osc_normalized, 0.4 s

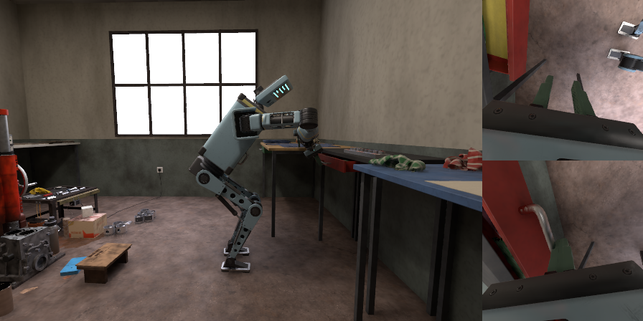R 566 -76 722, 50 -2 -87, -87 1 -50, 0. L 497 146 833, 9 -1 -100, -100 0 -9, 34. Base. Camera 72 -1652 921, -2 99 -11, 100 2 0

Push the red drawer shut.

[0.189, -0.004, -0.002, -0.001, -0.070, 0.005, 0.99, 0.000, 0.000, 0.000, 0.000, 0.000, 0.000, 0.38, 0.000, 0.000, 0.000]
